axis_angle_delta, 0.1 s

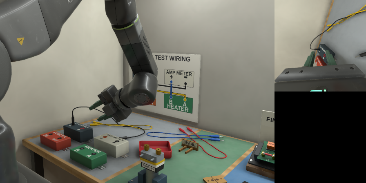R 541 267 97, -5 88 -47, 37 -42 -83, 38. Base. Camera -28 -394 347, 75 63 -20, 64 -77 0

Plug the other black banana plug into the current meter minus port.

position: 0.8 -0.9 -0.1; rotation: -0.14 0.99 -0.05 9.5
